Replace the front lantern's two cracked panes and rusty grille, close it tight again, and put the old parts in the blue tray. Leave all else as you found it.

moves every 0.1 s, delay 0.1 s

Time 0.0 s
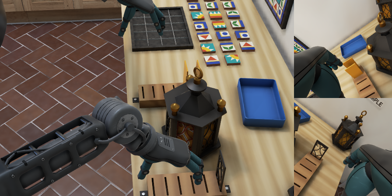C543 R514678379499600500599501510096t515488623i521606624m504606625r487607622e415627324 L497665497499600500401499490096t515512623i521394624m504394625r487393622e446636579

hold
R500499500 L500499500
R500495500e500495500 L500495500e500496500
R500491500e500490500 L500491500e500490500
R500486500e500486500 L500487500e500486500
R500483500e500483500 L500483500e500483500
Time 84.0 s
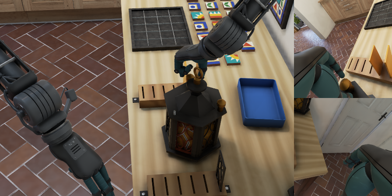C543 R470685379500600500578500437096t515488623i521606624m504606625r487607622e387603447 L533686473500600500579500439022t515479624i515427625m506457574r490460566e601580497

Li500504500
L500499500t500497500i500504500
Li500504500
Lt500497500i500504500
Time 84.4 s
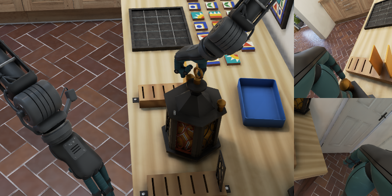C543 R470685379500600500578500437096t515488623i521606624m504606625r487607622e387603447 L533686473500600500579500439016t515475624i515432625m506457574r490460566e601580497

Lt500497500i500504500
Lt500497500i500504500
Lt500501500i500501500
L500500500500499500500t500494499i500507498m500500499r500500499
L500500500500496500500t501487497i502513496m500500497r500500497
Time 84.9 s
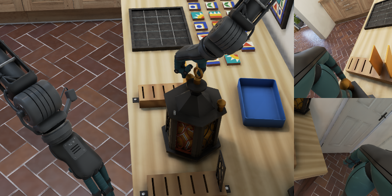C543 R470685379500600500578500437096t515488623i521606624m504606625r487607622e387603447 L533686473500600500579500439012t515473624i515435626m506457574r490460566e601580497

L500499500500492500500t502481495i503517494
L500498500500487500500m500500497r500500497
L500498500500483500500t501482494i502518494m500500497r500500497
L500498501500482500500m500500497
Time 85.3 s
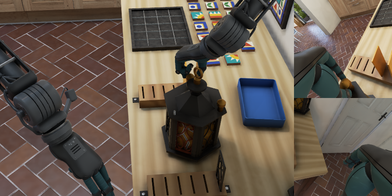C543 R470685379500600500578500437096t515488623i521606624m504606625r487607622e387603447 L533686472500600500586500449009t515471624i516437625m506456571r490460563e602579501

L500499500500480501500m500500497r500500497
L500499499500472501500i503518494m500500497
L500500501500464500500t502482495m500500497r500499497
L500500501500461500500e498493535
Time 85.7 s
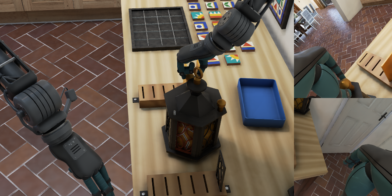C543 R470685379500600500578500437096t515488623i521606624m504606625r487607622e387603447 L533685472500600500599500487009t515471624i515437625m506456567r490460559e602577515

L500499500499463500500m500500497
L500499500499477501500m500499498r500499499
L500500501500491501500
L500500499
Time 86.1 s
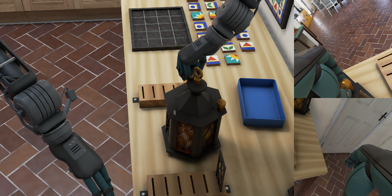C543 R470685379500600500578500437096t515488623i521606624m504606625r487607622e387603447 L533685473500600500595500530010t515471624i515437625m506456563r490459557e601576524

Lm500499499r499499499
hold
L500499500
L500496500
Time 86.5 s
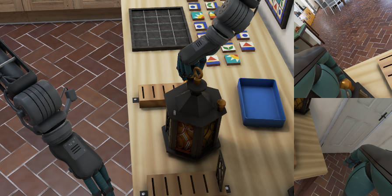C543 R470685379500600500578500437096t515488623i521606624m504606625r487607622e387603447 L533685473500600500595500531010t515471624i515437625m507455563r489457556e601576524

L500492501
L504491504
L509493508500498500500
L519500516500496500500
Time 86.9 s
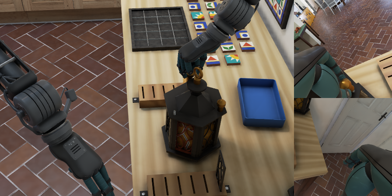C543 R470685379500600500578500437096t515488623i521606624m504606625r487607622e387603447 L533683473500600500595500531010t515471624i515437625m507455562r489457556e601574526

L527507524500495500500
L533514529500494500500
L535518531500493500500
L535522531500492499500
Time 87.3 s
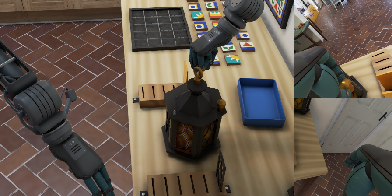C543 R470685379500600500578500437096t515488623i521606624m504606625r487607622e387603447 L544685483500600500593500538010t515471624i515437625m507455562r489457556e600568535

L533525530500492499500
L530531527500493500500
L526537523500493500500
L520543517499493500500
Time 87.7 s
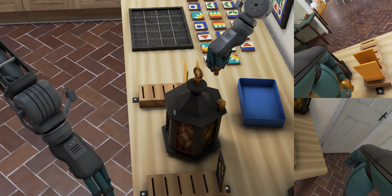C543 R470685379500600500578500437096t515488623i521606624m504606625r487607622e387603447 L560698497500600500587500549010t515471624i515437625m507455562r489457556e595572542

L514546512499493500500
L509545508500493500500e479538497
L505542505500494499500e474538499
L502534503500495499500e476531499
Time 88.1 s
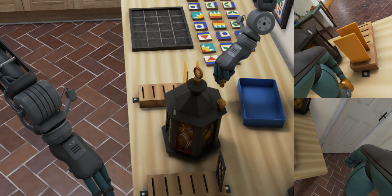C543 R470685379500600500578500437096t515488623i521606624m504606625r487607622e387603447 L565718502499600500581501558010t515471624i515437625m507455562r489457556e586588541

L500524501e482523498
L501515500500499499500e488515498
L500511500e491510498
L500506500
